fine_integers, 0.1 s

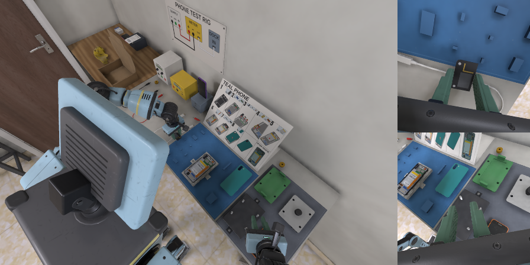R 370 -370 207, 58 40 -71, 57 -82 0, 22. L 505 189 48, 0 -1 -100, -99 11 0, 33. Base. Camera 191 -296 945, 38 37 -85, 64 -77 -5
36964,-36986,20750,-25868,-8107,-10682,2247,50472,18919,4782,20912,-23367,92,3322,0,0,0

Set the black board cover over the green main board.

36981,-37007,20821,-25857,-8107,-10713,2247,50555,13622,4882,20829,-23434,149,3195,-14,-13,-1
